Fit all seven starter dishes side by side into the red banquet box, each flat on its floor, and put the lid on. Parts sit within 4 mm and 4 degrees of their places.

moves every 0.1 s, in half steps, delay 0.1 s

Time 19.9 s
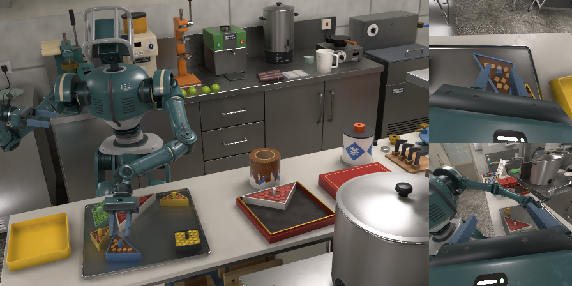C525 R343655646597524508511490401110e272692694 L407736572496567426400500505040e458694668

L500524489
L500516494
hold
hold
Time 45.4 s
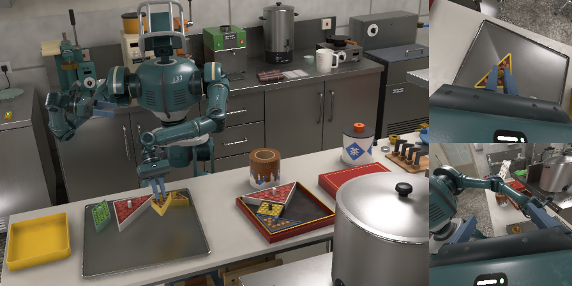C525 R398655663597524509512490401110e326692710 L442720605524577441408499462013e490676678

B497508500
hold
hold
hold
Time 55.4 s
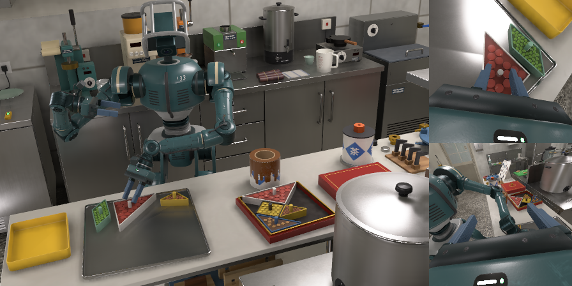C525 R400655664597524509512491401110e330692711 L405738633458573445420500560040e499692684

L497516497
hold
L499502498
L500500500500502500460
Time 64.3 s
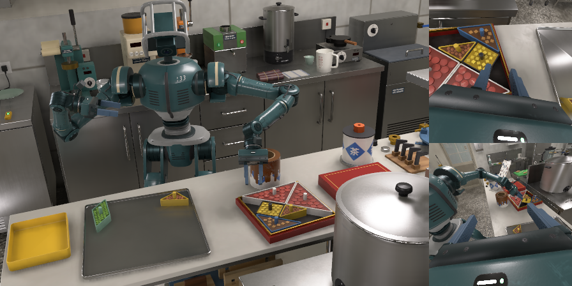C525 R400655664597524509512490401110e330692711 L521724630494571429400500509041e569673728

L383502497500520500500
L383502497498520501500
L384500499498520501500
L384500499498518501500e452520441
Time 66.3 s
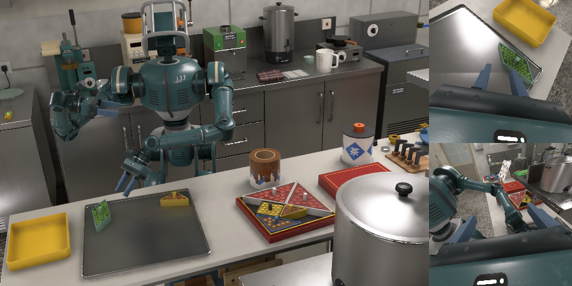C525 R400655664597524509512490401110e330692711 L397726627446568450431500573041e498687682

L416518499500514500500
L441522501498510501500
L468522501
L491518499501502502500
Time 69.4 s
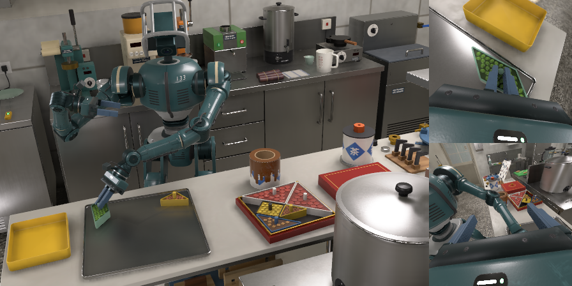C525 R400655664597524509512490401110e330692711 L377734624441567455439500579013e474689686

L547428493500488500500
L572444488498482501500
L594464484498478501500
L607482483500474500500
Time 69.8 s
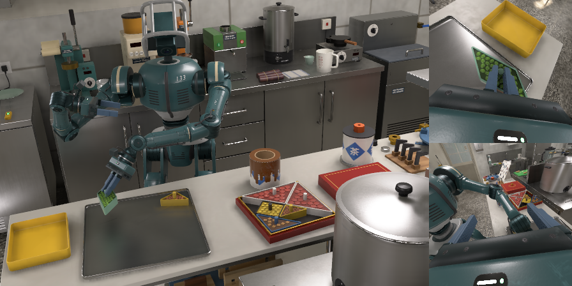C525 R400655664597524509512490401110e330692711 L392720622447567448430500571013e489684681

L613492483500474500500e588498495
L613500483500472500500
L615500482500472500500
L616502484500472500500
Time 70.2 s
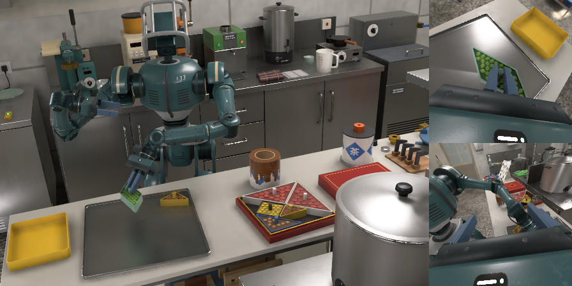C525 R400655664597524509512490401110e330692711 L416719619458567438417500556013e507684681

L618502483500472500500
L618502483500472500500
L616500484500472500500
L616500484500472500500e567496524
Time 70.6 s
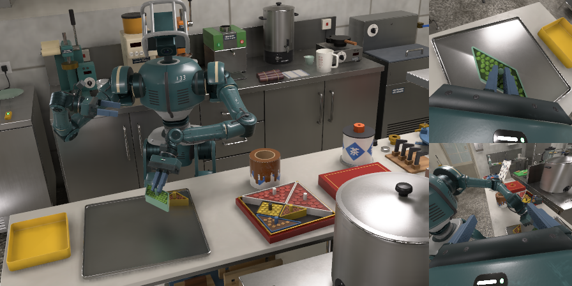C525 R400655664597524509512490401110e330692711 L441719616472567431407500538013e523685686

L616500484500472500500e565492525
L616500484500472500500e559494527
L616500484500472500500e556496530
L616500484500472500500e552496532
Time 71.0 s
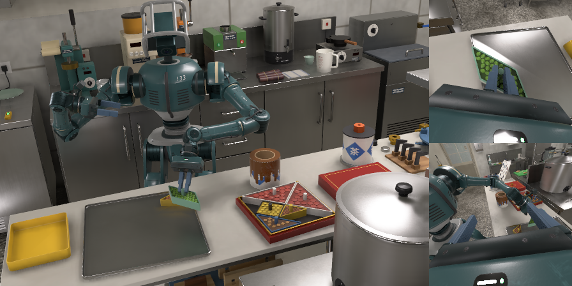C525 R400655664597524509512490401110e330692711 L465719613486567427402500518013e536684692

L614500485500472500500e550492530
L615500487500472500500e545492530
L615500487500472500500e544492532
L615500487500472500500e539490530
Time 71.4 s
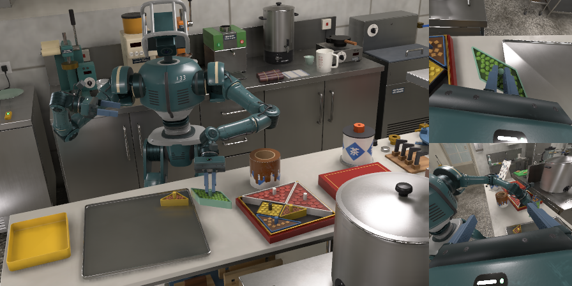C525 R400655664597524509512490401110e330692711 L487719611500567426400499500013e544683697

L615498487500472500500
L615498487500472500500
L615500487500472500500
L615500487499472498500
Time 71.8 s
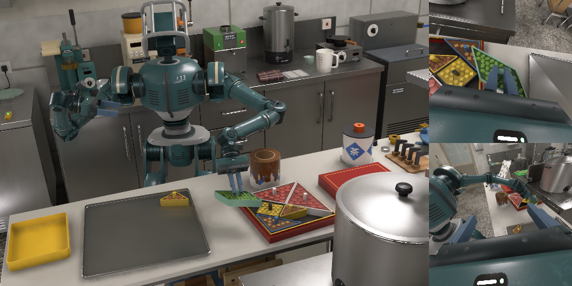C525 R400655664597524509512490401110e330692711 L515719608517567428403499477013e553681705

L615500487499472498500
L613500487500472500500e516488515
L613498487500472500500e512486510
L613498487500474500500
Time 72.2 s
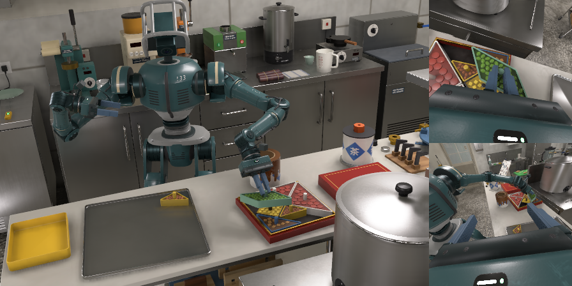C525 R400655664597524509512490401110e330692711 L536720605530567432408500460013e556680707

L611502488500474500500
L605510488500474500500
L594518488498476501500
L576530491499482498500
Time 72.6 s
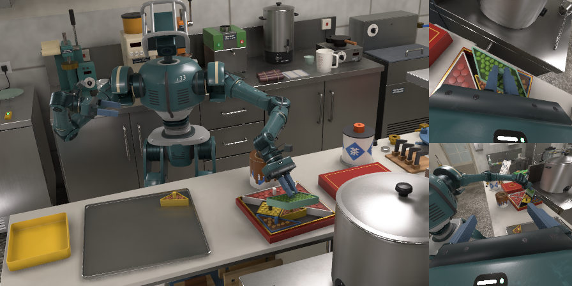C525 R400655664597524509512490401110e330692711 L560721603542567439418500443013e557679708

L555540494499486498500
L529538498500492500500
L509526501
L500512500
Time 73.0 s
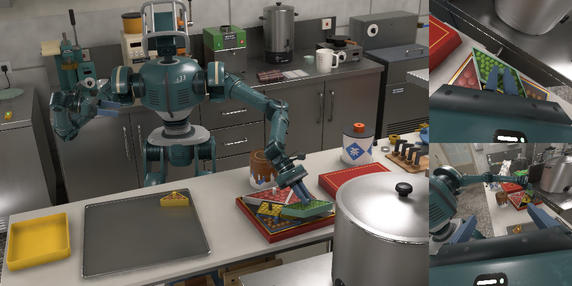C525 R400655664597524509512491401110e330692711 L570729602548567443423500436013e554682706

hold
hold
hold
L498502501
L498508501
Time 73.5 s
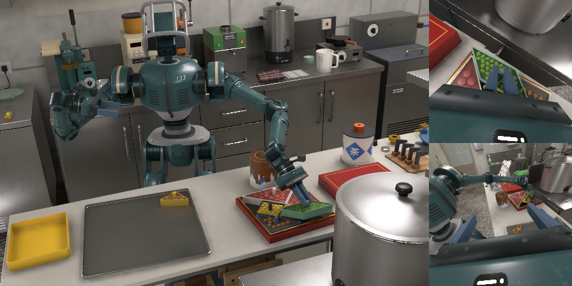C525 R400655664597524509512490401110e330692711 L570730602547567443423500436013e554682706

L498516501
L500520500499500498500
L500522500
L500522500
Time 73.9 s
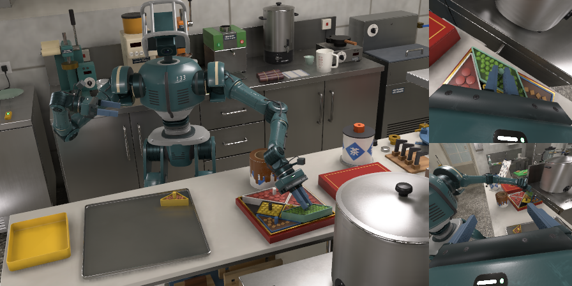C525 R400655664597524509512490401110e330692711 L570733602548566443423500436013e553683706

L500522500
L500522500
L498516501
L498508501
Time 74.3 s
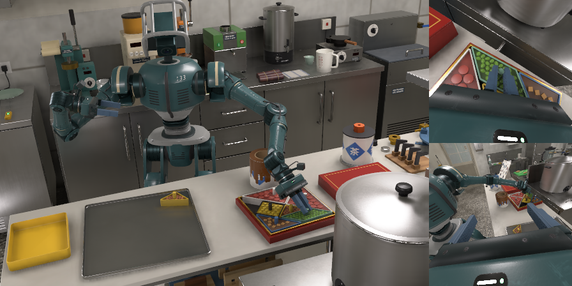C525 R400655664597524509512490401110e330692711 L570739602548566442423500436013e552686705

L500502500
L500502500
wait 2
L500502500500500500511
hold
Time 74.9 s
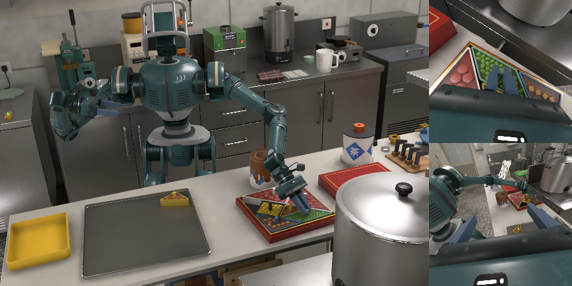C525 R400655664597524509512490401110e330692711 L570739602548566442423500436013e552686705

hold
hold
L500494500500500500516
L499484503
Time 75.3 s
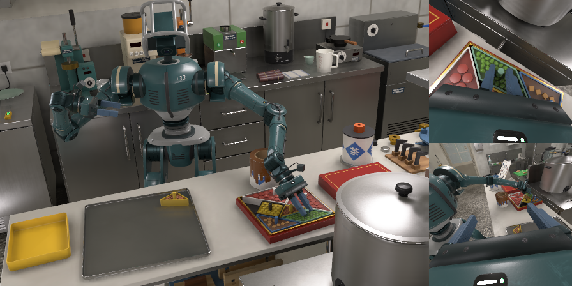C525 R400655664597524509512490401110e330692711 L570739602548566442423500436033e552686705

L496464506
L490444508
L471436515500502500500
L442442526501502502500e519474512
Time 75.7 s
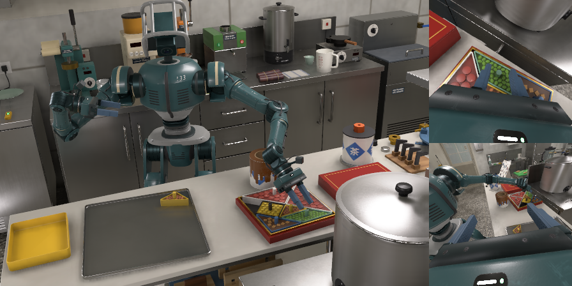C525 R400655664597524509512490401110e330692711 L568730603548566442423500436040e554683707

L416460534503502501500
L401480537503502503500
L393496538503502503500
L391502539503504503500
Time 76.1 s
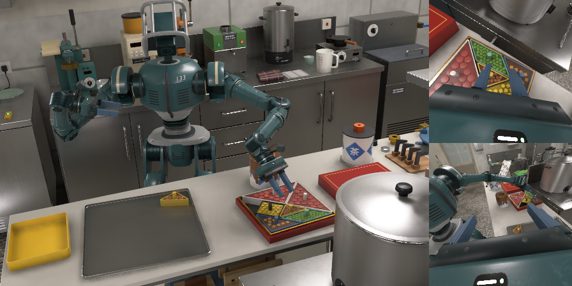C525 R400655664597524509512490401110e330692711 L550723610545568442422499438040e557680709

L391504539503504503500
L391504541505502502500
L390506542505502502500
L389506540503504503500e465510468
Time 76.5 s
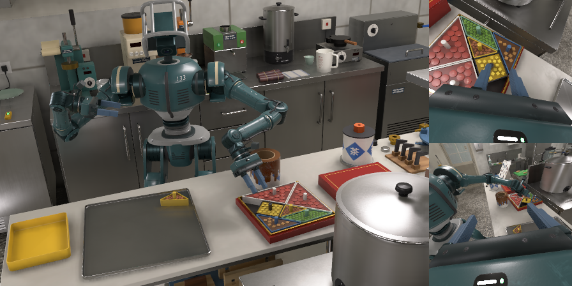C525 R400655664597524509512490401110e330692711 L526723619543570443420500440040e554683706

L391504539503504503500
L391502539503502503500
L391504541505502502500e450498457
L391504539505504502500e447474451
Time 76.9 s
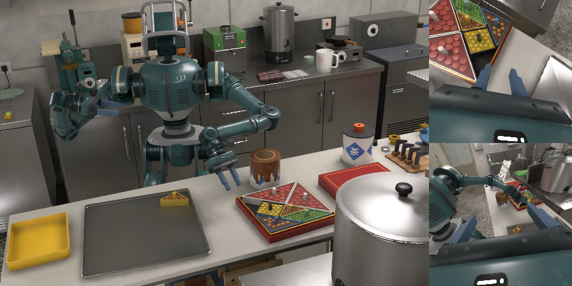C525 R400655664597524509512490401110e330692711 L500725628540573444419500442040e542685696

L391502539503504503500e440460448
L391502539503504503500e432456449
L391502539503504503500e424454452
L391502541503504503500e415458457
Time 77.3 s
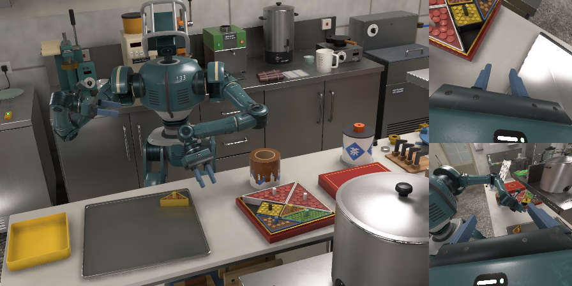C525 R400655664597524509512490401110e330692711 L480725635537575445417499444040e532679688

L391504541505504502500e407458462
L393506540e401456469
L403512537503502503500e411476480
L418520531503502503500
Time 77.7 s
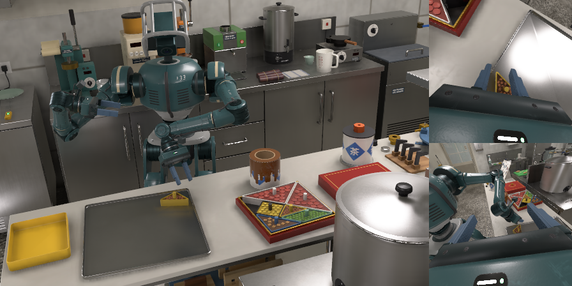C525 R400655664597524509512490401110e330692711 L457726644535576446416500445040e513669679

L444524521
L470522511503502501500
L489516504
L496508501
